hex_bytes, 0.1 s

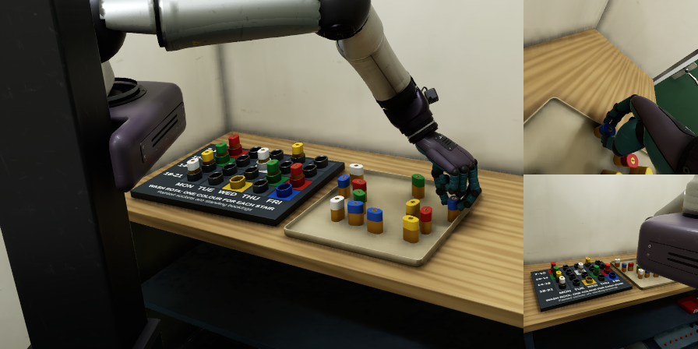R 311 583 1192, 0 100 0, 80 0 -60, 17, tips 15 30 124, 24 61 126, 6 63 125, -10 40 66, -22 39 59. Camera 629, -3 39 92, 100 9 0

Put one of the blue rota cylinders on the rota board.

8028037F4800800800FFF8068367E97F77E87F77FD7E77F7800800800800800800
